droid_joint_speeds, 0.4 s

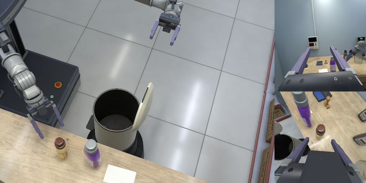R joints 35 35 35 0 -55 0, 548 -516 1049, 47 -33 -82, -57 -82 0, 80. L joints -4 196 208 103 -86 89, 854 -112 1298, 0 -97 23, -100 0 0, 70. Torso joints 756. Camera 945 -926 2340, -9 47 -88, 94 32 8

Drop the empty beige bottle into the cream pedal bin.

[0.00, 0.005, 0.005, 0.00, -0.04, 0.00, 0.00, 0.00, 0.000, 0.000, -0.01, 0.00, 0.00, 0.13, -0.098]
